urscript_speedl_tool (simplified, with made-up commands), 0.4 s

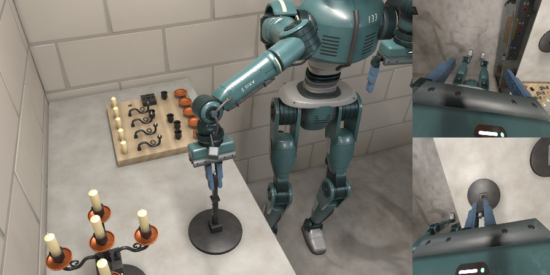R 11 716 690, 8 97 -24, -95 0 -32, 12. L 477 523 849, 0 100 0, -99 0 -10, 110. Base. Camera 1780, -1 63 78, 100 2 0

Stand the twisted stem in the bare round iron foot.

right: speedl(in_tool([-0.005, 0.001, 0.023, 0.00, 0.00, 0.00]), a=5)
right: rq_move(255)
left: speedl(in_tool([0.000, 0.000, 0.000, 0.00, 0.00, 0.00]), a=5)
left: rq_move(0)
set_base([0.000, 0.000, 0.000])
